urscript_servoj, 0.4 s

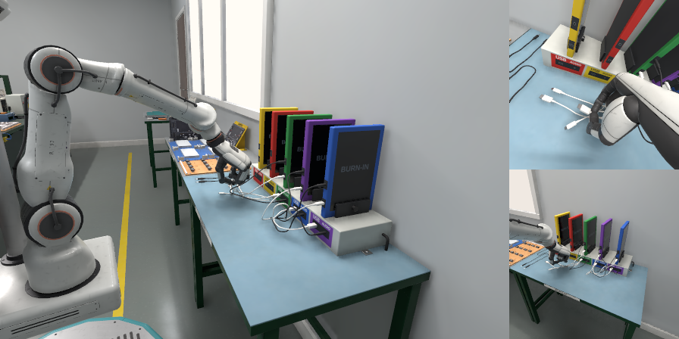R joints -13 3 112 -28 43 40, 613 127 56, -5 20 -98, 92 -37 -13, 0, tips 24 56 155, 27 74 157, 9 64 89, -14 61 80, -31 59 73. Torso joints 272. Base. Camera 187 -812 452, 47 83 -30, 88 -48 2
servoj([-0.2344, 0.0580, 1.9497, -0.4955, 0.7483, 0.6914])
rq_move(255)
set_thumb([0.024, 0.056, 0.155])
set_index([0.027, 0.074, 0.157])
set_middle([0.009, 0.064, 0.089])
set_ring([-0.014, 0.061, 0.080])
set_little([-0.031, 0.059, 0.073])
set_torso([0.272])
set_base([0.000, 0.000, 0.0000])

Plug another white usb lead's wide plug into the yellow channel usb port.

servoj([-0.2977, 0.1295, 1.8700, -0.7402, 0.9006, 1.1104])
set_thumb([0.026, 0.068, 0.148])
set_index([0.029, 0.063, 0.150])
set_middle([0.009, 0.064, 0.090])
set_base([0.000, 0.000, 0.0001])
